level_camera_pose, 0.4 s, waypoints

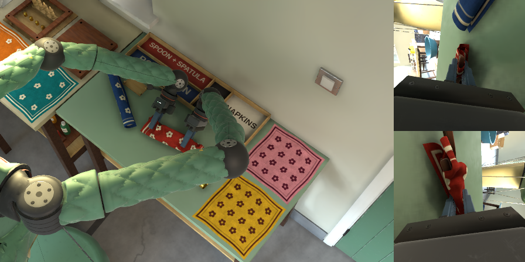R -42 1780 889, -47 59 -66, -35 -81 -48, 17. L -172 1777 970, -48 58 -66, 34 81 47, 12. Base. Camera 1809, 0 88 47, 100 0 0
R490945472453559434465419452017 L457944492452558434534581547012 B500500500

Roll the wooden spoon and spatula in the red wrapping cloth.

R488945471456559432469419450013 L454945489456558431531581549010
